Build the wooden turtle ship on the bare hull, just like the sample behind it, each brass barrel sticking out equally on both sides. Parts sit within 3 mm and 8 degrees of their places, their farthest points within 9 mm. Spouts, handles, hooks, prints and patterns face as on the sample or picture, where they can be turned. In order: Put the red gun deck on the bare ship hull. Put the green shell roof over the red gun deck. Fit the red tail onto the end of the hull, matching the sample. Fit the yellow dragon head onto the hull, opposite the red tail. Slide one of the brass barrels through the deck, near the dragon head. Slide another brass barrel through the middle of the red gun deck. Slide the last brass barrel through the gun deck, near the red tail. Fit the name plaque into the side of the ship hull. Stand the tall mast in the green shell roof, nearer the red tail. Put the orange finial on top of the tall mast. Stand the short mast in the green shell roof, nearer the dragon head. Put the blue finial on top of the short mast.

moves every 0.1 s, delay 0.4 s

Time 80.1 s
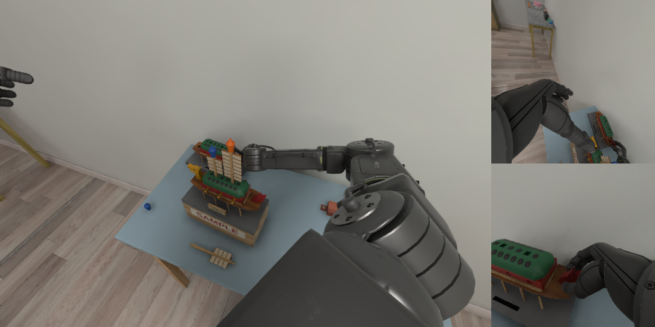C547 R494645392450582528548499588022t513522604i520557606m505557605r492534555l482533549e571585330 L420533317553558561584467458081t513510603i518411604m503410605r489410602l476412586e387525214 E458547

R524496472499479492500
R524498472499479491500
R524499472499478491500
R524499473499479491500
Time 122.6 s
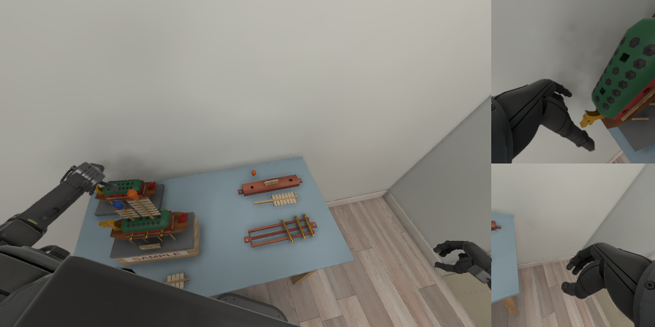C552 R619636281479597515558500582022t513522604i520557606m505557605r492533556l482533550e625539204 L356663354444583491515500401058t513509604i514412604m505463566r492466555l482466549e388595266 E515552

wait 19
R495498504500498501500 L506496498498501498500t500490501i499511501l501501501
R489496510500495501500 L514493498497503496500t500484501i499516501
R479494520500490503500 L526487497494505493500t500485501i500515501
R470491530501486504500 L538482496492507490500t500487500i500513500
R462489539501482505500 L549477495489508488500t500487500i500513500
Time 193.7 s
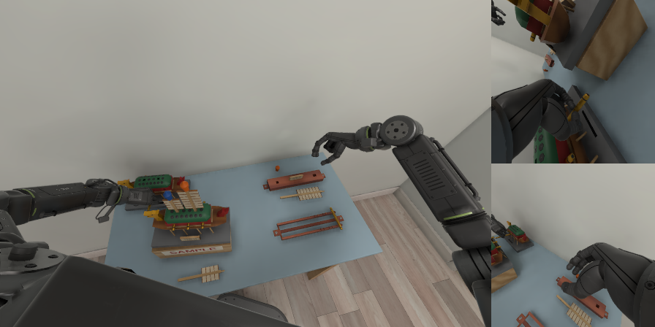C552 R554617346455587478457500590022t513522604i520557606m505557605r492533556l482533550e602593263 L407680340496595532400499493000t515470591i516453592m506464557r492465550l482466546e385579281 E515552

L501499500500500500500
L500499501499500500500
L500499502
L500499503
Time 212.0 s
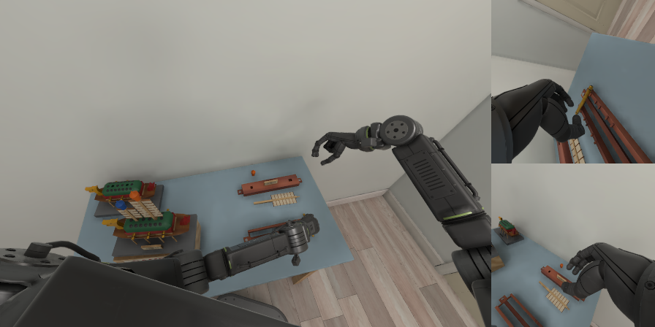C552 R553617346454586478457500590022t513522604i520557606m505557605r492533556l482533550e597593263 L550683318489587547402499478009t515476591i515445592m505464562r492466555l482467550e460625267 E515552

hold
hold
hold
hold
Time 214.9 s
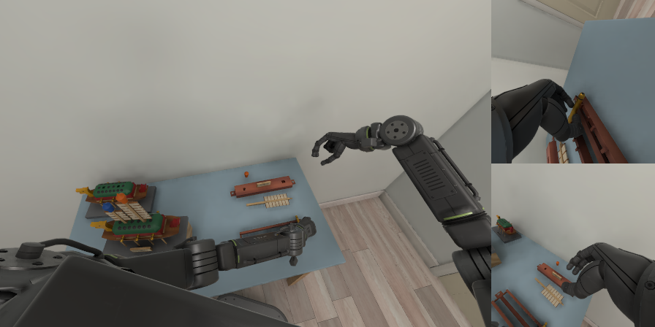C552 R554617346455587478457500590022t513522604i520557606m505557605r492533556l482533550e601593264 L552695321489586549402500479005t515474591i515448592m505464562r492466555l482467550e471621275 E515552

Lt500496499i500500499
Lt500499499i500503498
Lt500497497i500505496m501500498r500500498l500499498
Li501506497m501500497l501500498
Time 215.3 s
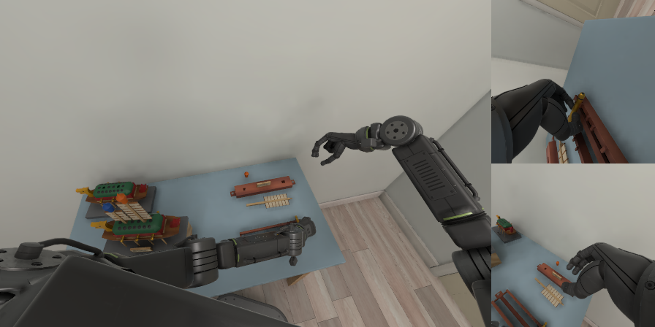C552 R554617346455587478457500590022t513522604i520557606m505557605r492533556l482533550e601593264 L552695322489586549402500479001t515471591i516452593m505464562r492466555l482467550e471621275 E515552

L499499499t500496498i501507497r500500497l501500498
L499497499m500500497l501500498e499499506
L499495499r500500498l500500498e497498508
L498493499t501496498m500500497r500500498l500500498e496498510
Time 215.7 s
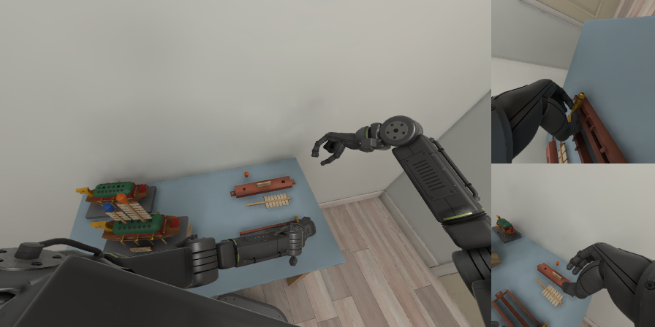C552 R554617346455587478457500590022t513522604i520557606m505557605r492533556l482533550e601593264 L552695322489586549402500479000t515470590i515453592m505464561r492466554l482467549e471621275 E515552

L499490499r500500498l500500498e495498510
L499488499t501495498i501505497m500500497r500500498e494497510
L499487499e493497510
L499488499m500500498r500499498l500499499e495497509
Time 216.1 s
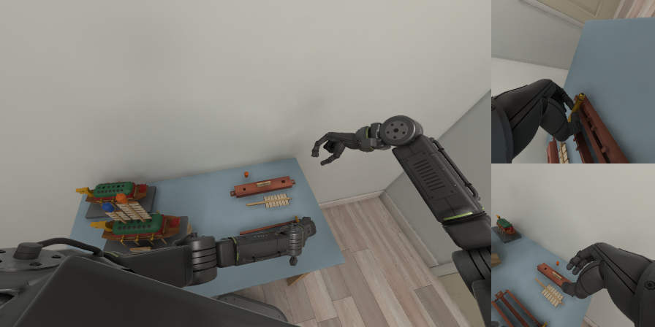C552 R554617346455587478457500590022t513522604i520557606m505557605r492533556l482533550e601593264 L552694322489586549402500479000t514471590i515454592m506464558r492466552l483467546e470621277 E515552

L499492499e497498506
hold
Lm500499499r499499499l500499499
hold
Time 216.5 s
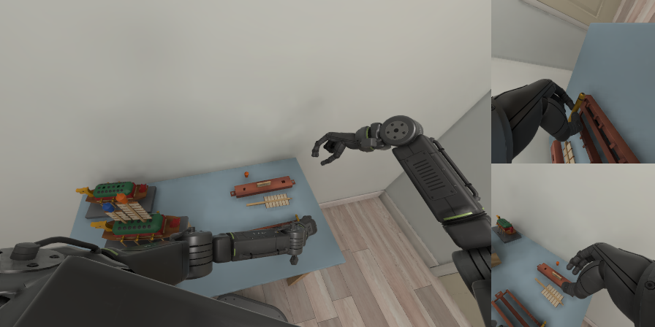C552 R554617346455587478457500590022t513522604i520557606m505557605r492533556l482533550e601593264 L552691321489586549402500479000t515471590i516454592m506464554r492466549l482467545e468620279 E515552

hold
L498493498500500499500
L495487496499499497500
L488485490499498493500
L480486484499497488500
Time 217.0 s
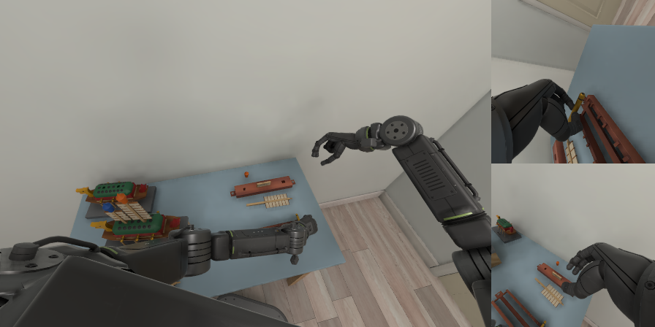C552 R554617346455587478457500590022t513522604i520557606m505557605r492533556l482533550e601593263 L552690321489586549402500479000t515471590i516454592m506463553r491465548l482465543e467620281 E515552

L470487476498497482500
L462486470498498479500
L454484465497499478500
L449484462497501479500
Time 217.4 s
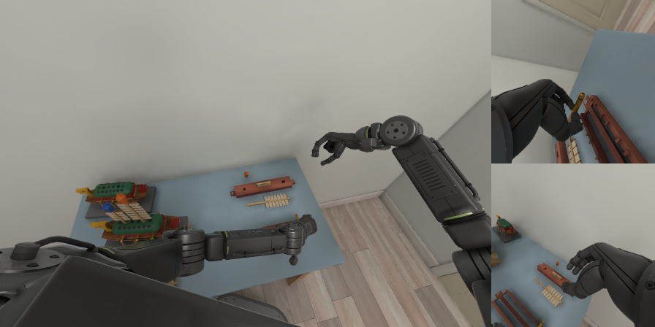C552 R554617346455587478457500590022t513522604i520557606m505557605r492533556l482533550e601593263 L550686320493587548403504477000t515471590i516454592m506463553r491465548l482465543e463621281 E515552

L445484461496504482500
L443485461496507485500
L442486463496510490500
L441487465496512494500
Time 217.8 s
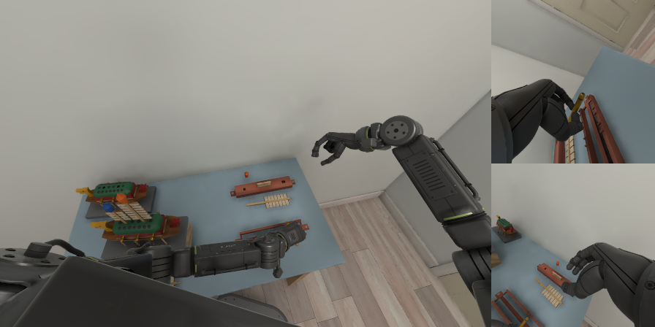C552 R554617346455587478457500590022t513522604i520557606m505557605r492533556l482533550e601593263 L541682312509588546406522475000t515471590i516454592m506463553r491465548l482465543e444625273 E515552

L441487468497513497500
L440487470497515500500
L438488473497516503500
L437488475497517505500
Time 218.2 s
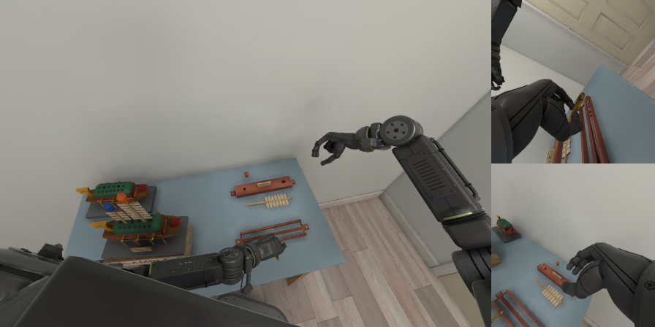C552 R554617346455587478457500590022t513522604i520557606m505557605r492533556l482533550e602593264 L521677298529587540410538480000t515471590i516454592m506463553r491465548l482465543e421623263 E515552

L436489478497517507500
L436488480498517508500
L435488482498517509500
L435488484498516509500
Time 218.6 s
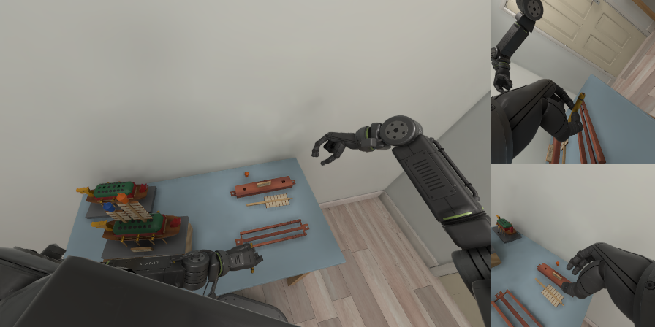C552 R554617346455587478457500590022t513522604i520557606m505557605r492533556l482533550e602593264 L502673288534589532408538494000t515471590i516454592m506463553r491465548l482465543e402611263 E515552

L434488487498515510500
L434488489499514510500
L433487491499513510500
L433487492499512509500
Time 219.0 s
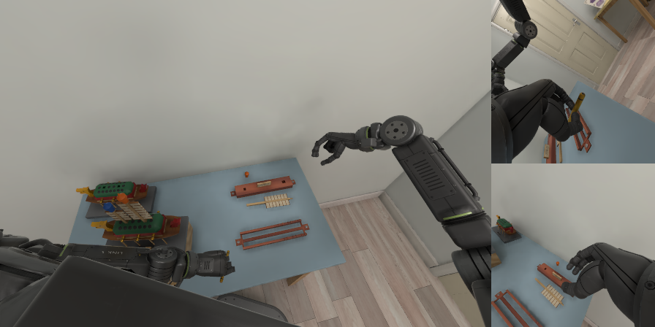C552 R554617346455587478457500590022t513522604i520557606m505557605r492533556l482533550e602593264 L484669282532592524405531509000t515471590i516454592m506463553r491465548l482465543e387594269 E515552

L432487494499511509500
L432488495499510509500
L432488497499508508500
L433488499500507507500
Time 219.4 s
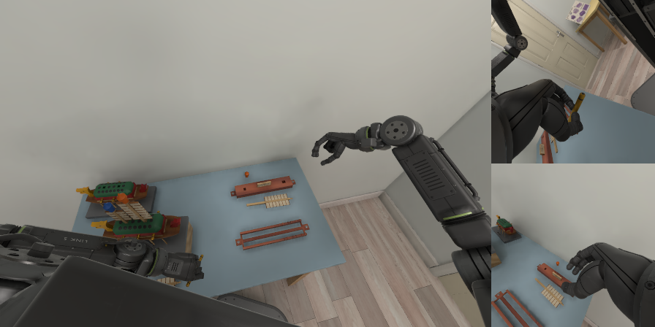C552 R554617346455587478457500590022t513522604i520557606m505557605r492533556l482533550e602593264 L460665278525595518406520526000t515471590i516454592m506463553r491465548l482465543e379574273 E515552

L434487501500505506500
L434487503500504506500
L434487505500502506500
L435487507501501505500
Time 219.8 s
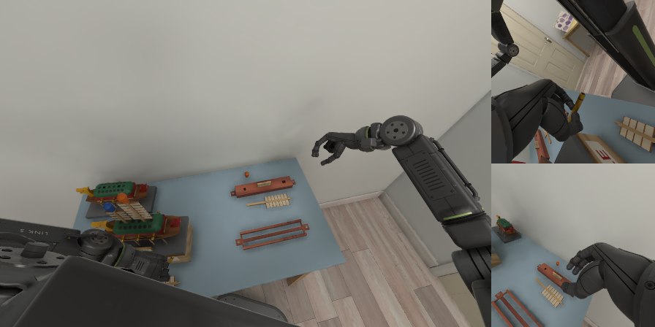C552 R554617346455587478457500590022t513522604i520557606m505557605r492533556l482533550e602593264 L438661277518597515407511536000t515471590i516454592m506463553r491465548l482465543e375558270 E515552

L435488510501499504500
L436488512502497503500
L437489515502495503500
L437490517503493502500
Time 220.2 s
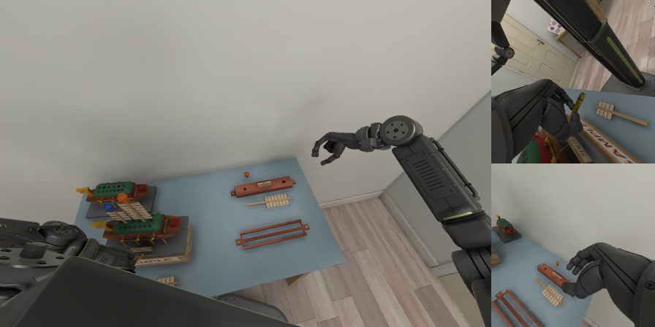C552 R554617346455587478457500590022t513522604i520557606m505557605r492533556l482533550e602593264 L416657278512598514408505540000t515471590i516454592m506463553r491465548l482465543e375546266 E515552

L439492521504491502500
L441494526505489501500
L445498533506487501500
L451503540508485501500
